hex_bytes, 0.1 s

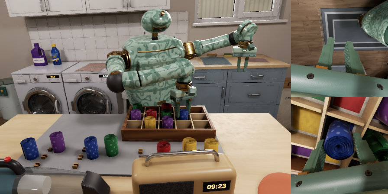R 153 420 836, 0 100 0, -90 0 -44, 48. L 511 291 1073, 0 100 0, -95 0 32, 20. Base. Camera 504, -2 37 93, 100 4 0

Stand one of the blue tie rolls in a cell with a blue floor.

80080080080080080069F800800800800800800D0F800800800
